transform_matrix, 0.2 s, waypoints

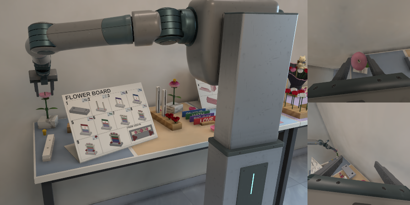R 658 -128 485, 51 79 -35, 76 -60 -25, 128. L 673 702 191, 60 6 -80, 10 -100 0, 61. Base. Camera -806 600 585, 90 -32 -31, -33 -94 1
right matrix: 0.405 0.762 0.505 0.658 0.145 -0.599 0.787 -0.128 0.903 -0.245 -0.354 0.485; gripper: 0.128
left matrix: 0.797 0.099 0.596 0.673 0.078 -0.995 0.061 0.702 0.599 -0.003 -0.801 0.191; gripper: 0.061
base: 0.000 0.000 0.000

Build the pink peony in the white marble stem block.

right matrix: 0.404 0.762 0.506 0.658 0.145 -0.599 0.788 -0.129 0.903 -0.245 -0.352 0.485
left matrix: 0.797 0.099 0.596 0.673 0.078 -0.995 0.061 0.702 0.599 -0.002 -0.801 0.191; gripper: 0.088
base: 0.000 0.000 -0.001
